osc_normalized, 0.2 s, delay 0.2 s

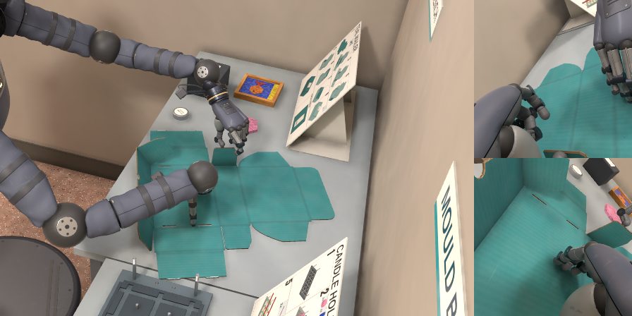R 579 -169 775, 3 2 -100, 14 99 2, 96, tips 15 -11 122, 21 105 124, 4 107 125, -13 107 122, -28 104 102. L 691 -27 841, 11 -20 -97, -46 86 -23, 28, tips 19 -20 108, 15 -81 112, 6 -44 74, -10 -41 66, -21 -39 59. Base. Camera 377 -1282 1838, 20 76 -62, 98 -17 11

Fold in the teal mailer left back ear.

[0.002, 0.001, 0.001, 0.000, 0.000, 0.000, -1.00, 0.000, 0.000, 0.000, 0.000, 0.000, 0.000, 0.000, 0.000, 0.000, 0.000, 0.000, 0.000, 0.000, 0.000, 0.000, -0.031, -0.111, -0.086, 0.001, 0.002, -0.004, 0.27, -0.003, 0.007, 0.003, 0.000, 0.000, 0.000, 0.000, 0.000, 0.000, 0.000, 0.000, 0.000, 0.000, 0.000, 0.000, 0.000, 0.000, 0.000]
